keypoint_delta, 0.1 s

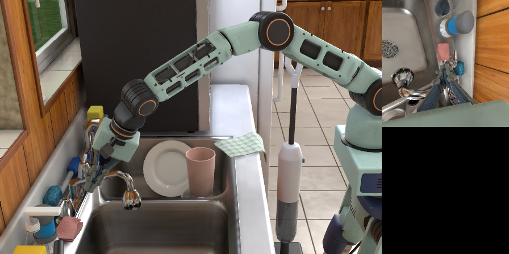R -269 662 1103, -51 86 11, -86 -50 -8, 0. Camera 1715, -1 42 91, 100 3 0

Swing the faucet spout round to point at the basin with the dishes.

R510515511500500497500500497
